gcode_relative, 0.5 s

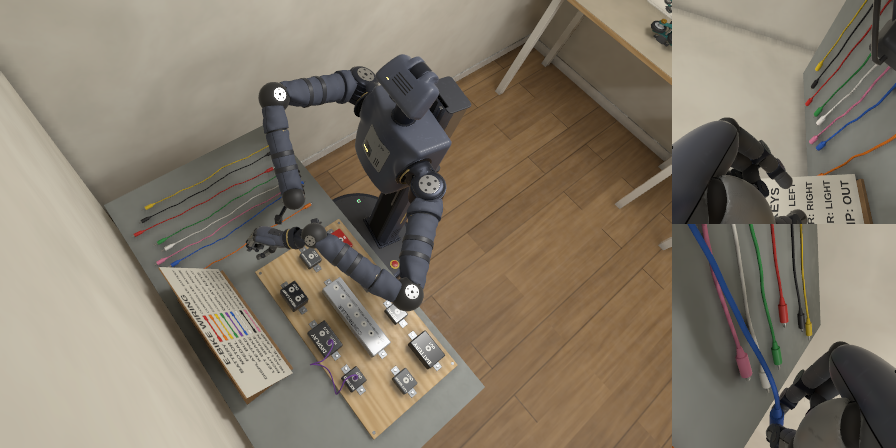R 355 -69 66, -67 -16 -73, 34 -93 -11, 0, tips 14 38 123, 17 59 127, 6 45 63, -10 42 56, -20 38 54. L 609 149 164, 59 11 -80, -47 85 -23, 10, tips 15 -29 124, 15 -65 125, 6 -43 74, -10 -40 66, -21 -39 59. Base. Camera 758 652 1448, -29 -34 -89, -89 44 12

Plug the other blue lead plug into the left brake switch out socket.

T1 G91 G1 X0.4 Y-0.2 Z43.7 A11.4 B-12.2 C8.1 S0.5
T2 G91 G1 X68.1 Y-61.2 Z-34.0 A9.1 B-6.8 C-7.5 S10.1
